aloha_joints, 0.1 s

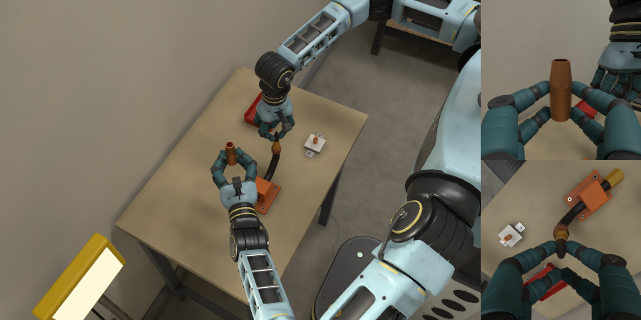R joints 88 17 -100 87 -91 80 -160, 470 -19 984, 0 0 -100, 64 77 0, 6, tips 19 -11 131, 19 12 131, -19 6 128, -19 -5 128. L joints 30 70 -65 112 -138 -23 -74, 499 141 1048, 64 -77 0, -77 -64 0, 19, tips 19 17 130, 19 -18 131, -19 -18 131, -19 17 130. Torso joints 786. Base. Camera 162 584 1904, 31 -44 -84, -86 -50 -6
[0.524, 1.215, -1.137, 1.952, -2.407, -0.403, -1.295, 0.17, 0.019, 0.017, 0.130, 0.019, -0.018, 0.131, -0.019, -0.018, 0.131, -0.019, 0.017, 0.130, 1.540, 0.305, -1.741, 1.525, -1.594, 1.388, -2.790, 0.06, 0.019, -0.011, 0.131, 0.019, 0.012, 0.131, -0.019, 0.006, 0.128, -0.019, -0.005, 0.128, 0.786, 0.000, 0.000, 0.000]

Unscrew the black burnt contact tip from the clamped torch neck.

[0.526, 1.214, -1.138, 1.951, -2.408, -0.403, -1.293, 0.04, 0.019, -0.008, 0.117, 0.019, 0.023, 0.102, -0.019, 0.023, 0.102, -0.019, -0.022, 0.104, 1.540, 0.303, -1.741, 1.523, -1.593, 1.390, -2.773, 0.00, 0.019, -0.003, 0.128, 0.020, -0.001, 0.126, -0.019, -0.002, 0.124, -0.019, 0.003, 0.124, 0.786, 0.000, 0.000, 0.000]
